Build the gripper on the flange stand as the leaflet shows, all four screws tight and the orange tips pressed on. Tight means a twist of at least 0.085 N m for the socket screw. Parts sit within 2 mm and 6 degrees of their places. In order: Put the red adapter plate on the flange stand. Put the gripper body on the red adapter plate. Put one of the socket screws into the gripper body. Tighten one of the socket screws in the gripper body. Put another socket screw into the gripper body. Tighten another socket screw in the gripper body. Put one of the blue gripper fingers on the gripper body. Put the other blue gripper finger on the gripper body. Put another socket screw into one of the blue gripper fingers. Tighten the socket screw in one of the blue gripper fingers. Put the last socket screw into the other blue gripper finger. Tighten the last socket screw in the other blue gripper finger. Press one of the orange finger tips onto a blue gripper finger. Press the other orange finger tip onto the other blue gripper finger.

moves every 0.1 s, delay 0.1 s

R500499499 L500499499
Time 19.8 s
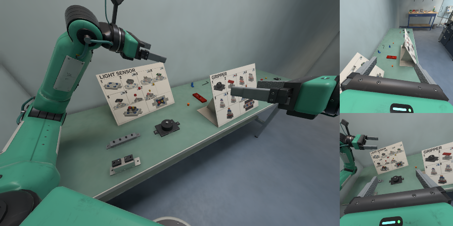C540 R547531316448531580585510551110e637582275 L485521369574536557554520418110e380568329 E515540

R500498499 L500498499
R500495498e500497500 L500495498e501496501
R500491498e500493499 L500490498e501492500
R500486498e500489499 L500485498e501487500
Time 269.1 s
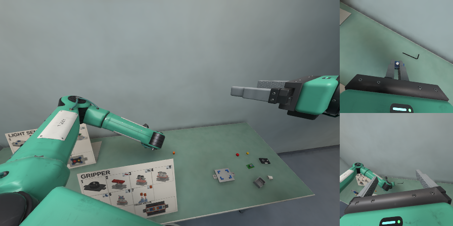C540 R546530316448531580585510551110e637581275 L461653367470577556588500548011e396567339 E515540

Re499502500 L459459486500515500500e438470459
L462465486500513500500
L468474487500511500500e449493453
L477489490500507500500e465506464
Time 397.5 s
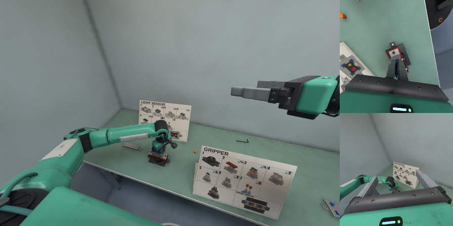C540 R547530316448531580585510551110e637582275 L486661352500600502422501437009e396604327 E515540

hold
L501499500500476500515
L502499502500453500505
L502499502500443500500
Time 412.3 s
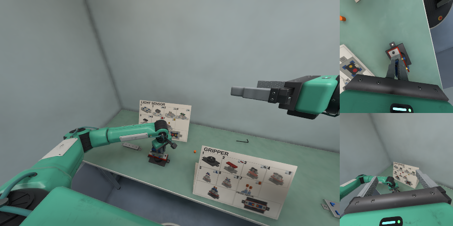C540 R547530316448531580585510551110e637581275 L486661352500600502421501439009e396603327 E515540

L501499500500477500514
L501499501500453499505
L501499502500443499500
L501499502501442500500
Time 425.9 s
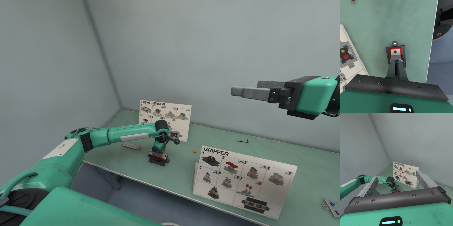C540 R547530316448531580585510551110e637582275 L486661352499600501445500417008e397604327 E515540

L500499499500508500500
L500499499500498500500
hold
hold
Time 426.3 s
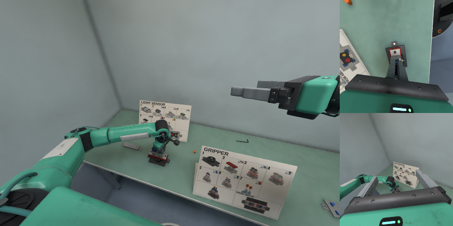C540 R547530316448531580585510551110e637582275 L486661352499600501442500419008e397603327 E515540

hold
hold
L499499499500500500514
L499499499500500500505
hold
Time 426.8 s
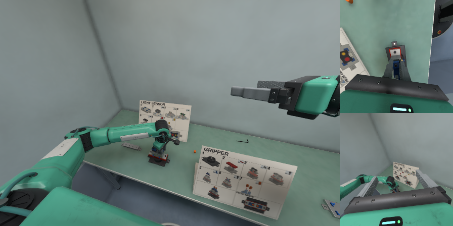C540 R547530316448531580585510551110e637582275 L486661352499600501442500419022e397603327 E515540

L500499499
L500499499500494500500
L501499500501479500500
L501500501501466500500
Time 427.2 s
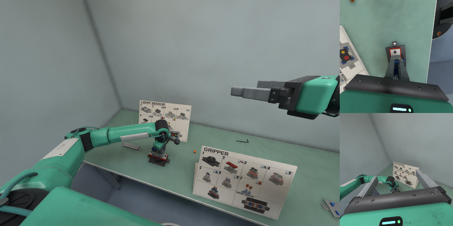C540 R547530316448531580585510551110e637582275 L486661352499600501448500415013e397603327 E515540

L501500501501461499500
L500499501501466500500
L500499500500481500500
hold
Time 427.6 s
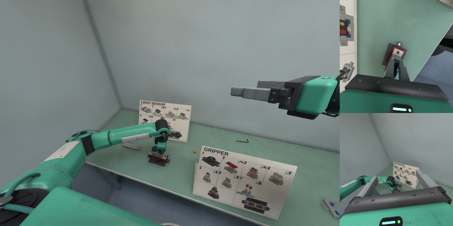C540 R547530316448531580585510551110e637582275 L486661353499600501495501400013e398607325 E515540

hold
L499499499
L499499499501504500487
L499499499500513500500
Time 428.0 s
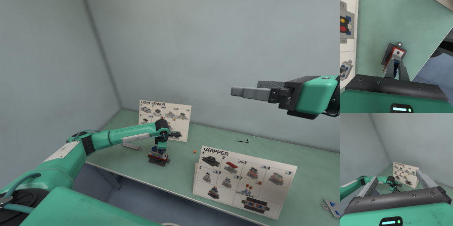C540 R547530316448531580585510551110e637582275 L486661353499600501496501400013e398608325 E515540

L499499498500520500500
L499499498500523500500
L500499498500522500500
L500499498500516500500
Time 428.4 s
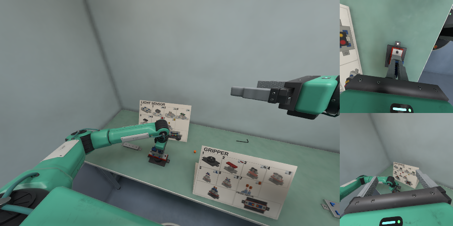C540 R547530316448531580585510551110e637582275 L486661352499600501468501405009e397606326 E515540

L500499498500510500500
L499499499500508500500
L499499499500508500500
L499499499500508500500
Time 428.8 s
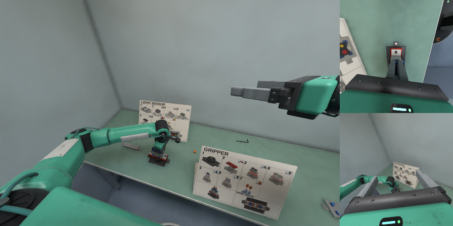C540 R547530316448531580585510551110e637582275 L486661352499600501454501411008e397604327 E515540

L499499499500511500500
L499499498500517500500
L499499498500519500500
L500499499500500500500
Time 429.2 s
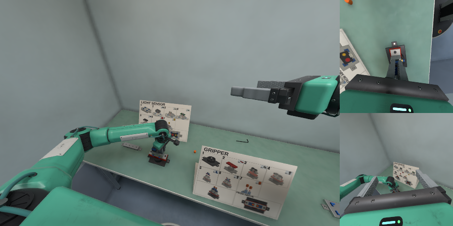C540 R547530316448531580585510551110e637582275 L486661352499600501438501422008e397603327 E515540

hold
hold
hold
hold
L499499499500500500515
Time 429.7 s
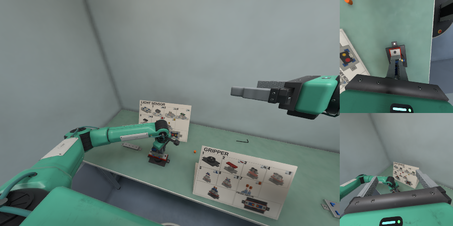C540 R547530316448531580585510551110e637582275 L486661352499600501440500420008e397603327 E515540

L499499499500500500505
hold
hold
hold
L501499500500489500500
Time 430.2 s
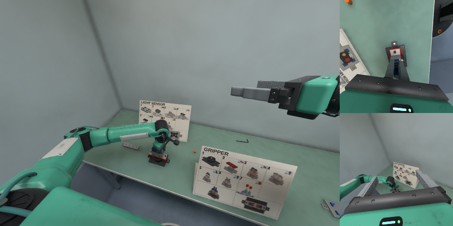C540 R547530316448531580585510551110e637582275 L486661352499600501440500420013e397603327 E515540

L501499500501473500500
L501499501501463500500
L501499501501460499500
L500499501501469499500
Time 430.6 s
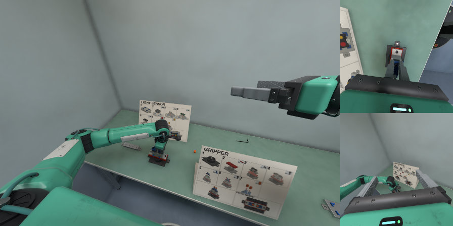C540 R547530316448531580585510551110e637582275 L486661352499600501476501403013e397605326 E515540

hold
L500499499500497500500
hold
hold
hold
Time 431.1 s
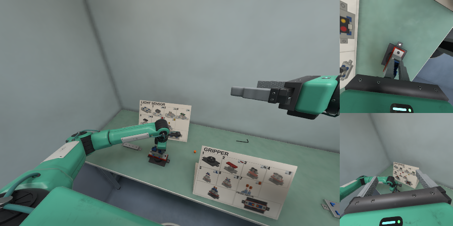C540 R547530316448531580585510551110e637582275 L486661353499600501496501400013e398607325 E515540

L499500498500510500487
L499500498500519500500
L499499498500524500500
L499499498500524501500
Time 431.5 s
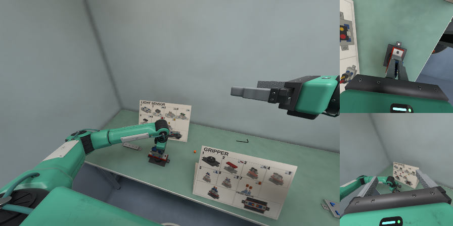C540 R547530316448531580585510551110e637582275 L486661352499600502479501402009e397606326 E515540

L499499498500524501500
L499499498499523500500
L499499498499517500500
L499499498500511500500
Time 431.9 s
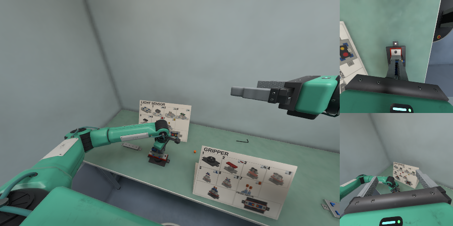C540 R547530316448531580585510551110e637582275 L486661352499600501448500415008e397603327 E515540

L500499499500509500500
L500499499500508500500
L500499499500508500500
L500499499500498500500
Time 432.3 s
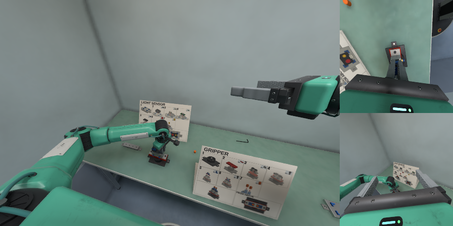C540 R547530316448531580585510551110e637582275 L486661352499600501438500422008e397602328 E515540

hold
hold
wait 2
L499499499500500500514
L499499499500500500505
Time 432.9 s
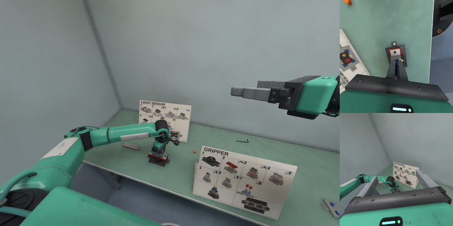C540 R547530316448531580585510551110e637582275 L486661352499600501440500420008e397602328 E515540

hold
L500499499
L500499500500492500500
L501499501501476500500
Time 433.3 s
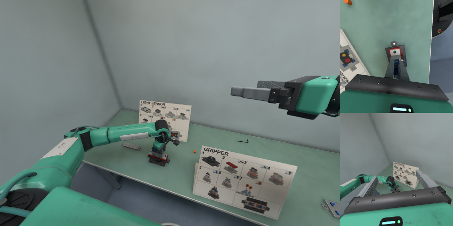C540 R547530316448531580585510551110e637582275 L486661352499600501440500420013e397602328 E515540

L501500501501464500500
L501500501501459500500
L501499501501466500500
L500499500500482500500
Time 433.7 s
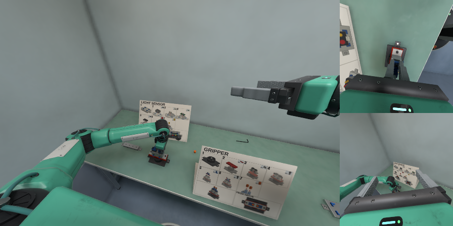C540 R547530316448531580585510551110e637582275 L486661352499600501481501402013e398606326 E515540

hold
hold
L499499498500510500487
L499499498500519500500
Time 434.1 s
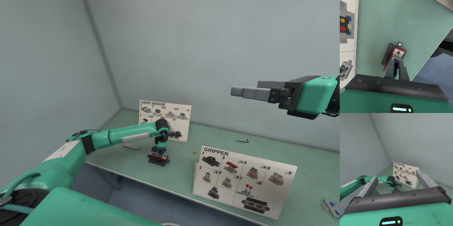C540 R547530316448531580585510551110e637582275 L486661353499600501497500400013e398607326 E515540

L500499498500524500500
L500499498500524500500
L499499498500524500500
L499499498500523500500
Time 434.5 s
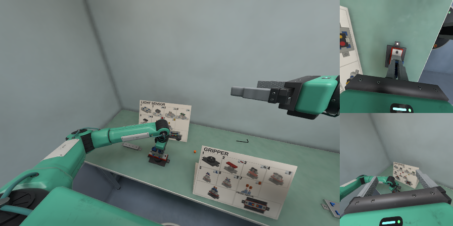C540 R547530316448531580585510551110e637582275 L486661352498600501466500406009e398605327 E515540

L499499499500518500500
L499499499500512500500
L499499499500508500500
L499499499500508500500
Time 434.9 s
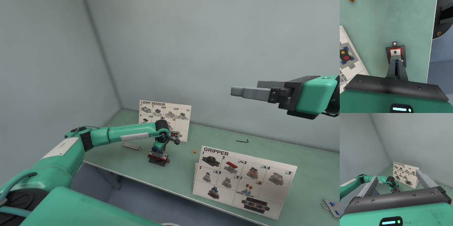C540 R547530316448531580585510551110e637582275 L486661352499600501443500418008e397602328 E515540

L500499499500508500500
L500499499500508500500
L500499499500497500500
hold
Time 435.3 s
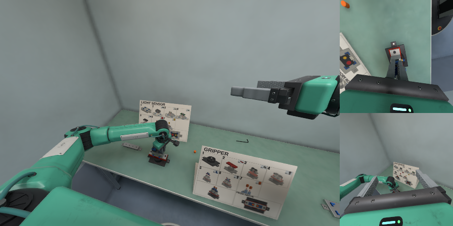C540 R547530316448531580585510551110e637582275 L486661352498600501434500425008e397602328 E515540

hold
hold
hold
L499499499500500500514
L500499499500500500505
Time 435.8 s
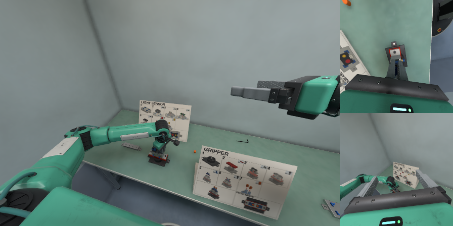C540 R547530316448531580585510551110e637582275 L486661352498600501438500421008e397602328 E515540

hold
hold
hold
hold
L499499499501491500500
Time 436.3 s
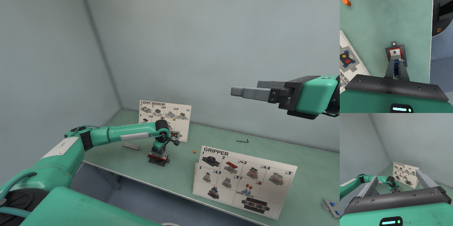C540 R547530316448531580585510551110e637582275 L486661352498600501438499421013e397602328 E515540

L500499500501474500500
L501500501501462500500
L501500502501458499500
L500499501501467499500
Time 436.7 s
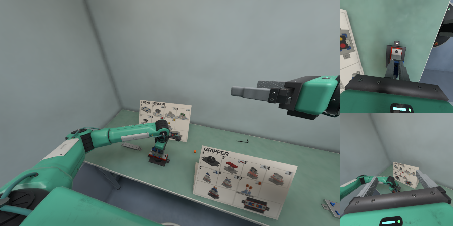C540 R547530316448531580585510551110e637582275 L486661352498600501473500404013e398604327 E515540

L500499500500483500500
L500499499
hold
hold
L499499499500510500487
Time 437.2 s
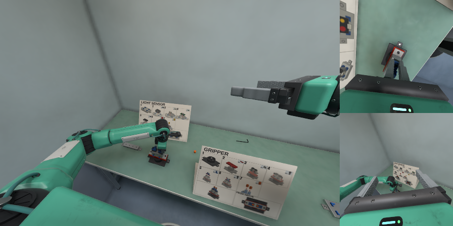C540 R547530316448531580585510551110e637582275 L486661353499600501496501400013e398606326 E515540

L499499498500519500500
L499499498500523500500
L499499498500524500500
L499499498500525500500
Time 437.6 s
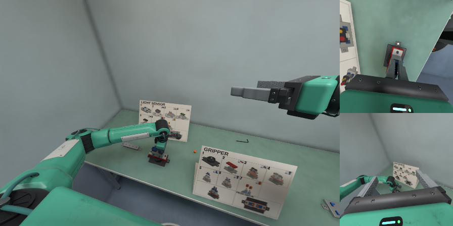C540 R547530316448531580585510551110e637582275 L486661352499600501475500403009e398605327 E515540

L500499498500524500500
L499499498500524500500
L499499498499523500500
L499499499499518500500
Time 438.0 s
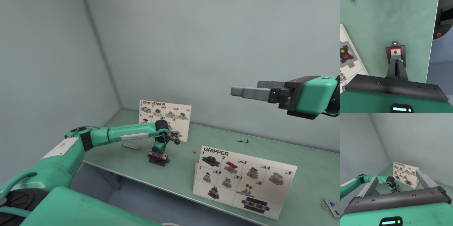C540 R547530316448531580585510551110e637582275 L486661352499600501443500418008e397602328 E515540

L500499500500495500500
L500499500501489500500
hold
hold
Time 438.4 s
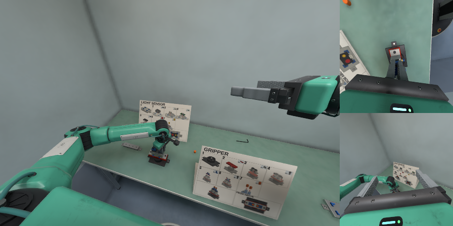C540 R547530316448531580585510551110e637582275 L486661352499600501439500421008e397602328 E515540

hold
L500499498500500500515
L500499498500500500505
hold
hold
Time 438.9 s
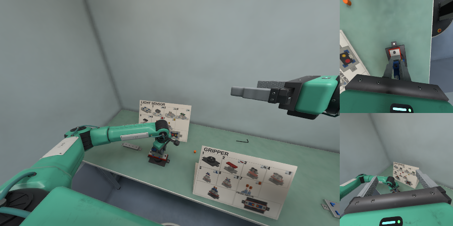C540 R547530316448531580585510551110e637582275 L486661351498600501439500421013e397602328 E515540

L499499500501496500500
L500499501501481500500
L501499501501466500500
L501499501500459499500
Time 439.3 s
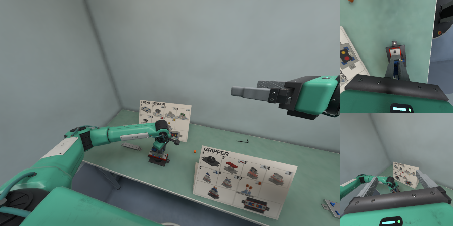C540 R547530316448531580585510551110e637582275 L486661352498600502448500414013e397602328 E515540

L501499501501462499500
L500499500501477500500
L499500499500492500500
hold
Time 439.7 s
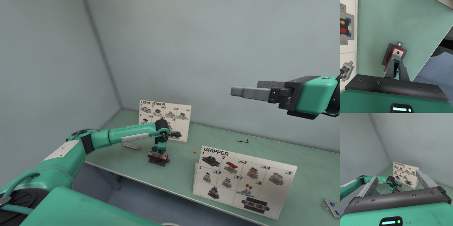C540 R547530316448531580585510551110e637582275 L486661352499600501495501400013e398606326 E515540

L500499499500500500500
hold
L500499499
L499499499500502500487
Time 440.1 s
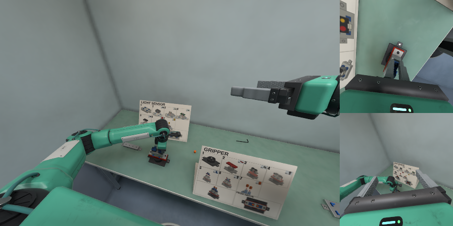C540 R547530316448531580585510551110e637582275 L486661353499600501496501400013e398606326 E515540

L499499499500511500500
L499499498500519500500
L499499498500523500500
L499499498500523500500
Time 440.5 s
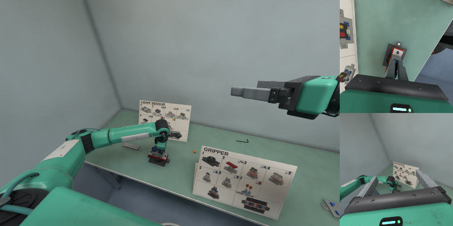C540 R547530316448531580585510551110e637582275 L486661352499600501482501402009e397605327 E515540

L500499498500517500500
L500499498500511500500
L500499499500509500500
L500499499500508500500
